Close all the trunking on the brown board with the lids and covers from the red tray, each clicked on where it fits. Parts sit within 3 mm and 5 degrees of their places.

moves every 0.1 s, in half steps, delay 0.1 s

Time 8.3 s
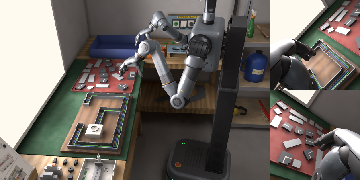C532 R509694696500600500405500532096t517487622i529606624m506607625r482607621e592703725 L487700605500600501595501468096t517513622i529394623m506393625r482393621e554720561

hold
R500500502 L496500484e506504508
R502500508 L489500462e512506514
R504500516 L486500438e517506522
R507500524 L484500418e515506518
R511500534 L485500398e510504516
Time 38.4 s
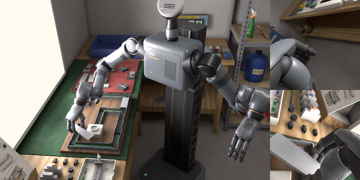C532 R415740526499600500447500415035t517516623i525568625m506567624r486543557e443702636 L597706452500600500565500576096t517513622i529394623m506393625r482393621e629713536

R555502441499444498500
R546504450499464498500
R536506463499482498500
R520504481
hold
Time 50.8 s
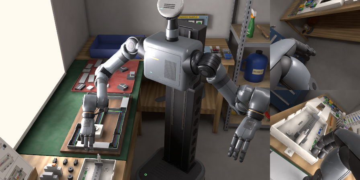C532 R435745502499599485492485401051t517513624i527581625m506581625r487540566e443706621 L597706452500600500565500576096t517513622i529394623m506393625r482393621e629713536

R499478498t499500500
R498460505500498500500t500506500i500498500m500497500
R489466531509490501500t500501500i500499500m500499500
R478482555515480500500
R471492565518478501500
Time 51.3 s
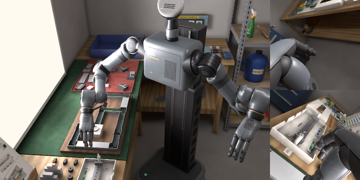C532 R433739506499599489497489401048t517515624i527580625m506580625r487540566e440703623 L597706452500600500565500576096t517513622i529394623m506393625r482393621e629713536

R473498564518478501500
R478500555513486499500
R484500544506494499500
R491500525
hold
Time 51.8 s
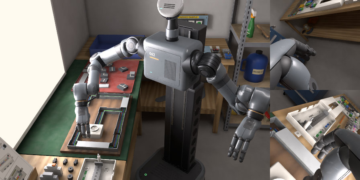C532 R428738521500600499511499401050t517514623i527580625m506580625r487540566e435691633 L597706452500600500565500576096t517513622i529394623m506393625r482393621e629713536

hold
hold
hold
hold
B500500494
B500500482
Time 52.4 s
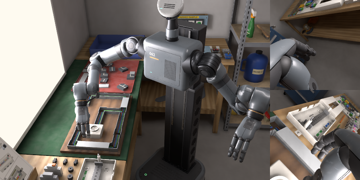C532 R427738521500600499510499401050t517514623i527580625m506580625r487540566e435691634 L597706452500600500565500576096t517513622i529394623m506393625r482393621e629713536

B500500468
L496500500 B500500456
R497500504 B500500446
B500500438
B500500431
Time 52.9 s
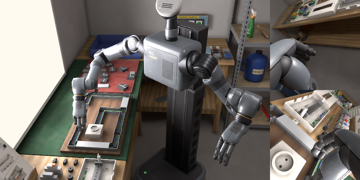C532 R420738537500600499498499400050t517514623i527580625m506580625r487540566e441691648 L579706447500600500574500568096t517513622i529394623m506393625r482393621e621713527

B500500426
L498500501 B500500423
R500500503 B500500422
B500500424
B500500428
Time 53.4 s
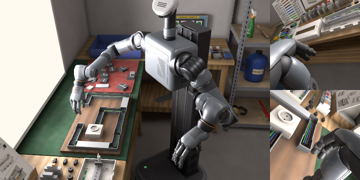C532 R410738575500600499471499404050t517514623i527580625m506580625r487540566e461691676 L539706445500600501589500545096t517513622i529394623m506393625r482393621e601713510

B500500433
L501500498 B500500440
B500500450
R499500497 B500500461
L503500499 B500500473
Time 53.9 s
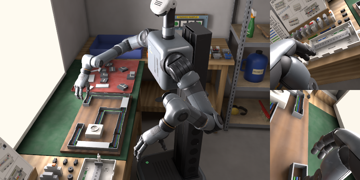C532 R411738609499600499449499414050t517514623i527580625m506580625r487540566e485691694 L504706451500600500598500522096t517513622i529394623m506393625r482393621e581713500

L504500497 B500500485
R500500496 L504500497
hold
hold
hold
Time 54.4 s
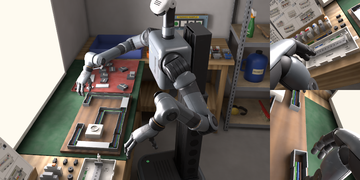C532 R412738616499600500444499417050t517514623i527580625m506580625r487540566e490691697 L497706454500600500599500517096t517513622i529394623m506393625r482393621e576713498

hold
R507500522500496500500
R514502543503490499500
R522504563504484497500
R526504576505480496500
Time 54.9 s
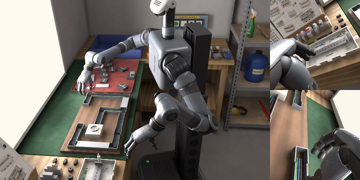C532 R413739620499600500447500415050t517514623i527580625m506580625r487540566e492688700 L498706454500600501599500517096t517513622i529394623m506393625r482393621e576713498

R532504592506474496500
R533504602508468497500
R535506608509466496500
R536506610509466496500
R537508608511468496500
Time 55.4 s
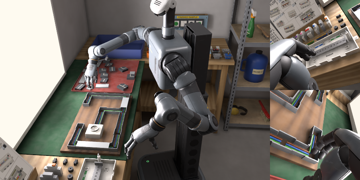C532 R422740645501600506470506405050t517514623i527580625m506580625r487540566e502675709 L498706454500600501599500517096t517513622i529394623m506393625r482393621e576713498

R535512603510470498500
R529518589508476497500
R525522571506482496500
R517528551504488497500
R511530532
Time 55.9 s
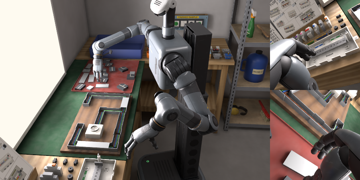C532 R431743670500599513495513401050t517514623i527580625m506580625r487540566e509667712 L498706454500600501599500517096t517513622i529394623m506393625r482393621e576713498

R505520516
hold
hold
hold
R496516498
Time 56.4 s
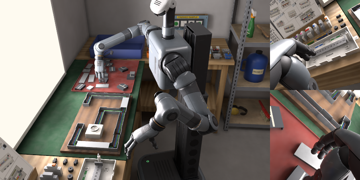C532 R432748675500599514497514401050t517514623i527580625m506580625r487540566e510668712 L498706454500600500599500517096t517513622i529394623m506393625r482393621e576713498

R494532499502498501500
R496530500
R498520499500500500500
R498510495
R497504487
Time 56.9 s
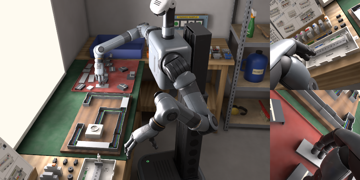C532 R431753675500599514498514401049t517514623i527580625m506580625r487540566e509673711 L498706454500600500599500517096t517513622i529394623m506393625r482393621e576713498

R495504484
R494504486
Ri500503500
R499500497i500504500
R501486498i500505500
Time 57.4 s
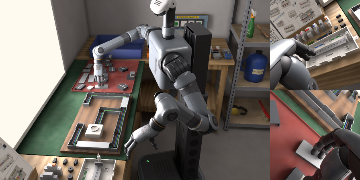C532 R430753672500599514498514401048t517514623i526577625m506580625r487540566e508674711 L498706454500600500599500517096t517513622i529394623m506393625r482393621e576713498

R500472496
R500478487493500501500i500501500
R502492474484500501500i500499500
R502502470479500501500
R501504471480500499500
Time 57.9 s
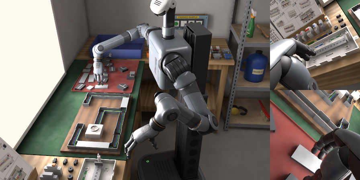C532 R430749669500599510498510401050t517514624i527582625m506580625r487540566e508673711 L498706454500600501599500517096t517513622i529394623m506393625r482393621e576713498

R500502482i500499500
R500500496496500500500
hold
hold
hold
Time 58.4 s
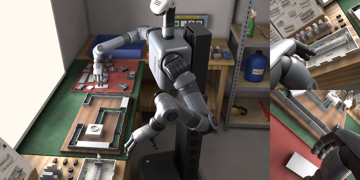C532 R430750664500600499498499400050t517514623i527580625m506580625r487540566e509677710 L498706454500600500599500517096t517513622i529394623m506393625r482393621e576713498

hold
R499522497503502499500
R499542497503504499500
R498542499
R497530501
R500516500502500501500
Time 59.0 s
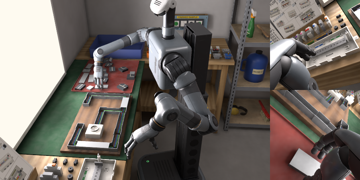C532 R430756664501600500496500400050t517514623i527580625m506580625r487540566e508680709 L498706454500600500599500517096t517513622i529394623m506393625r482393621e576713498

hold
hold
Rt499500500
Rt499503500i500498500m500498500
Rt500505500i500495500m500495500
